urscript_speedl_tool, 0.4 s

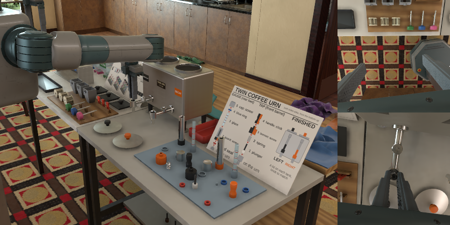R -170 651 1657, 1 100 1, 60 0 -80, 15. L -650 359 1811, 0 100 0, 71 0 -71, 128. Base. Camera 790, 0 41 91, 100 -1 0

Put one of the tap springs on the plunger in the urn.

speedl(in_tool([0.001, 0.000, 0.001, 0.00, 0.00, 0.00]), a=5) # right
rq_move(255) # right
speedl(in_tool([0.001, 0.000, 0.000, 0.00, 0.00, 0.00]), a=5) # left
rq_move(0) # left
set_base([0.000, 0.000, 0.000])
